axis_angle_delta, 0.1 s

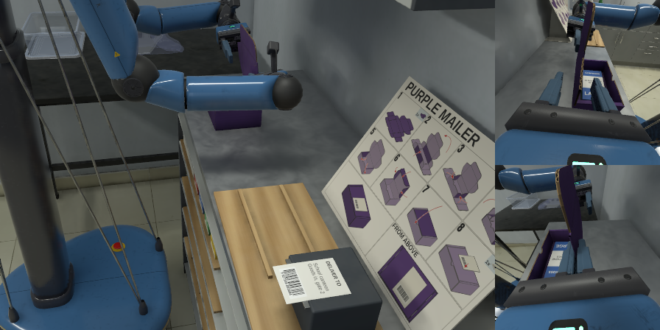R 494 -65 124, -4 96 -27, 99 8 13, 8. L 494 97 125, 3 -97 -26, -99 0 -12, 54. Base. Camera 170 -1210 637, 22 81 -55, 97 -24 4

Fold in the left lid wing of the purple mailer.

right position: 0.0 0.0 0.0; rotation: -0.75 -0.13 -0.65 0.1; gripper: 0.0
left position: 0.7 4.6 0.1; rotation: -0.15 0.01 0.99 1.6
base: 0.0 0.0 0.0
